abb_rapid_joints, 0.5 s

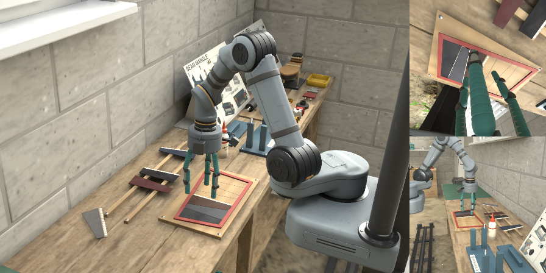R joints -49 73 27 118 -7 44 -109, 451 5 57, -2 7 -100, 93 -36 -5, 78. Torso joints 723. Base. Camera -41 1135 855, 36 -82 -45, -91 -41 3
MoveAbsJ [-48.9,73.4,26.8,117.9,-6.5,44.4,-108.8], vmax, fine, tool0;
g_MoveTo 77.8;
Set_torso [723.5];
Set_base [0.0,0.0,0.0];

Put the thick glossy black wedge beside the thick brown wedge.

MoveAbsJ [-37.7,58.5,39.2,93.0,-12.0,57.8,-102.0], vmax, fine, tool0;
